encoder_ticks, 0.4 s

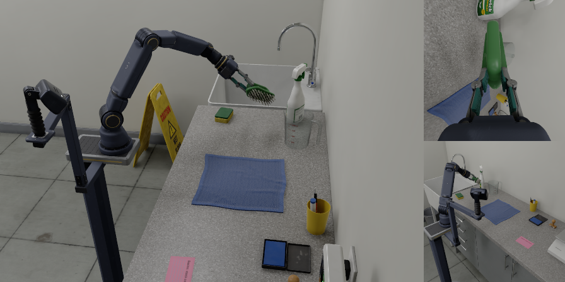R joints -29 27 22 92 110 -48 1, 599 300 1147, 76 -4 -64, 64 -1 76, 25. Camera 763 -1401 1947, -16 83 -53, 98 17 -2
1723,2357,2295,3096,3298,1507,2061,25

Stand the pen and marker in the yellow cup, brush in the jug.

1770,2373,2319,3035,3315,1507,1793,14
